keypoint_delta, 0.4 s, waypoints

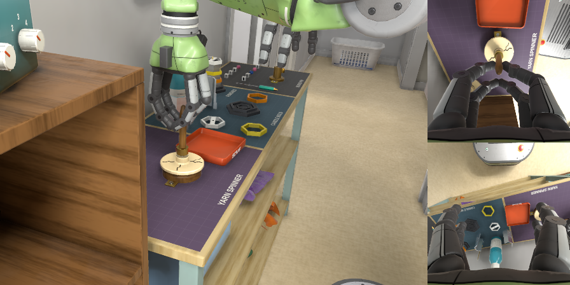R 159 170 783, 0 100 0, -56 0 -83, 126, tips 18 -74 147, 18 74 147, -18 74 147, -18 -74 147. L -48 269 646, 0 100 0, 90 0 -43, 7, tips 18 11 145, 18 -12 145, -18 -4 145, -18 5 145. Camera 386, 2 43 90, 100 -5 0

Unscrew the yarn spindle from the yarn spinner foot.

R500500500500500500500500500 L496499502500501490499501511t500503500i500496500m500497500r500503500
